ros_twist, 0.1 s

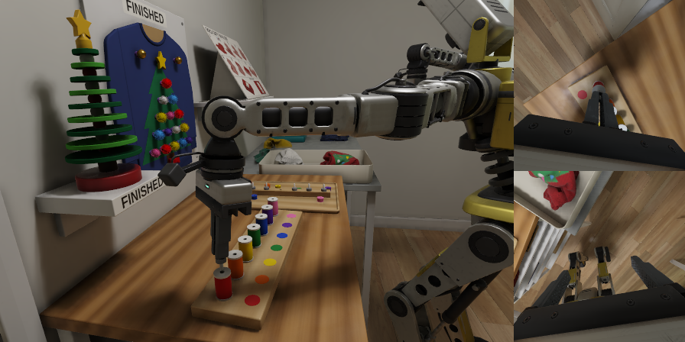R 306 -151 245, 0 0 -100, 0 -100 0, 110. L 105 807 112, 1 12 -99, 100 -8 0, 5. Base. Camera -279 989 356, 80 -54 -27, -58 -82 -5

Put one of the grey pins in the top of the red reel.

right_twist: {linear: {x: 0.000, y: 0.000, z: 0.000}, angular: {x: 0.00, y: 0.00, z: 0.00}}
right_gripper: {position: 0.110}
left_twist: {linear: {x: 0.000, y: 0.000, z: -0.053}, angular: {x: 0.00, y: 0.00, z: 0.00}}
left_gripper: {position: 0.000}
cmd_vel: {linear: {x: 0.000, y: 0.000}, angular: {z: 0.00}}
